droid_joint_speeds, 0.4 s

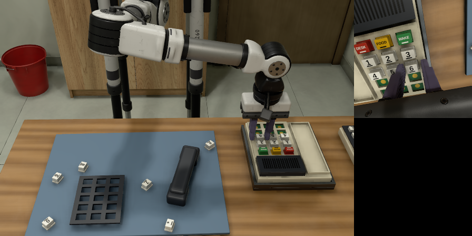R joints 17 107 -95 111 -75 79 91, 605 288 53, 0 0 -100, 0 -100 0, 29. Torso joints 572. Base. Camera 1336 58 725, -77 2 -64, 2 100 0

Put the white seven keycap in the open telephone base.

[0.00, 0.00, 0.00, 0.00, 0.00, 0.00, 0.00, 0.80, 0.000, 0.000, 0.000, 0.000]
